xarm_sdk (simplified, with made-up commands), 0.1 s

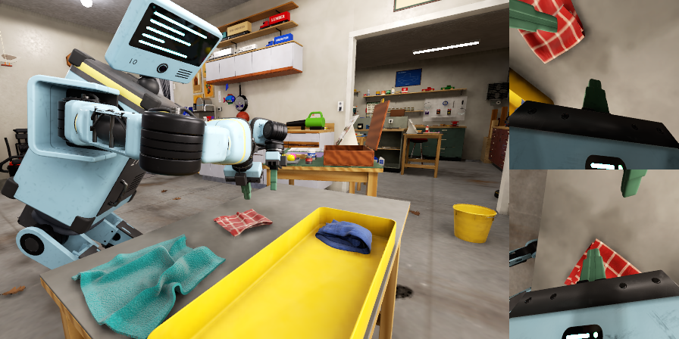R 467 -81 73, 12 42 -90, 96 -28 -1, 0. L 564 -11 79, -7 -27 -96, 27 92 -28, 0. Base. Camera 451 -861 302, 5 98 -18, 100 -6 -2
right.set_servo_cartesian([467.2, -81.2, 73.3, -179.6, -26.0, 73.7])
right.set_gripper_position(0)
left.set_servo_cartesian([564.4, -11.3, 79.4, -163.8, 0.5, 163.8])
left.set_gripper_position(0)
base.move(0.0, 0.0, 0.0)

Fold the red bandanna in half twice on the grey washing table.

right.set_servo_cartesian([467.1, -80.9, 73.3, -179.6, -25.9, 73.7])
left.set_servo_cartesian([564.3, -11.1, 79.5, -163.7, 0.5, 163.8])
left.set_gripper_position(1)
base.move(-2.0, 20.4, -3.2)
